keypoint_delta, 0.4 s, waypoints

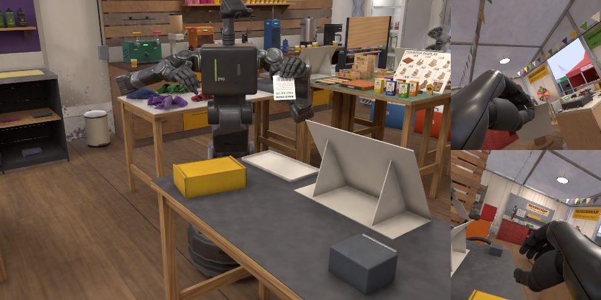R -120 296 1617, 57 64 -52, 17 -71 -68, 24, tips 15 27 125, 21 66 126, 4 66 125, -12 67 122, -27 69 109. L 209 241 1534, -46 42 -78, 1 88 47, 0, tips 15 -43 124, 21 -54 125, 3 -55 126, -12 -57 121, -28 -53 109. Base. Camera 643, -1 32 95, 100 2 0

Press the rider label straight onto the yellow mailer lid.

R503499501500501499501501499i500500500m500500500r500500500l500500500 L504501501499502501499494497t500494497i500505498m501503498r500500500 B516462528
